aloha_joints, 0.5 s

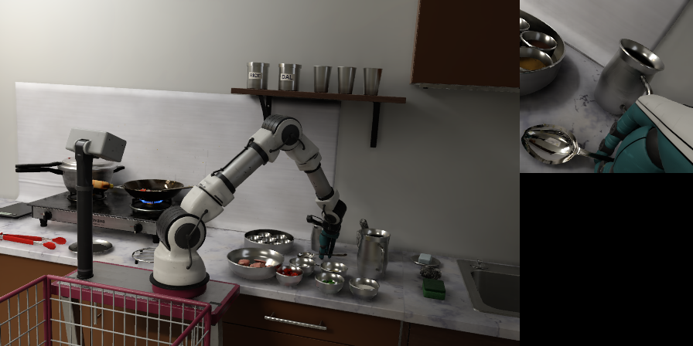R joints 48 42 6 102 64 28 -101, 789 -454 20, -2 10 -99, 100 5 -1, 0, tips 17 44 123, 22 55 126, 5 35 91, -11 68 121. Camera -991 -666 641, 95 25 -17, 27 -96 5
[0.844, 0.736, 0.106, 1.778, 1.113, 0.497, -1.767, 0.00, 0.017, 0.044, 0.123, 0.022, 0.055, 0.126, 0.005, 0.035, 0.091, -0.011, 0.068, 0.121]

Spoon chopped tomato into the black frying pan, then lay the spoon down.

[0.846, 0.732, 0.118, 1.794, 1.128, 0.457, -1.798, 0.00, 0.015, 0.047, 0.122, 0.021, 0.052, 0.125, 0.006, 0.034, 0.093, -0.012, 0.068, 0.121]
